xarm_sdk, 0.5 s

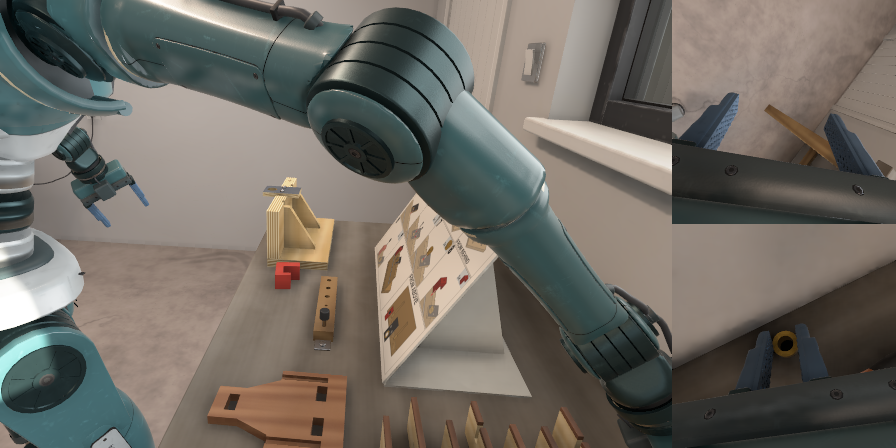R 317 -817 867, 25 -66 -71, -93 -37 1, 25. L 299 316 861, 49 9 -87, 83 -36 43, 88. Base. Camera -146 -682 1240, 73 57 -37, 63 -78 5
right.set_servo_cartesian([317.3, -817.3, 867.1, 179.1, -45.1, -67.8])
right.set_gripper_position(189)
left.set_servo_cartesian([298.7, 315.9, 861.2, 153.6, -14.5, 73.9])
left.set_gripper_position(683)
base.move(0.0, 0.0, 0.0)

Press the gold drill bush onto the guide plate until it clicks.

right.set_servo_cartesian([308.4, -789.1, 933.4, 180.2, -46.4, -67.1])
right.set_gripper_position(0)
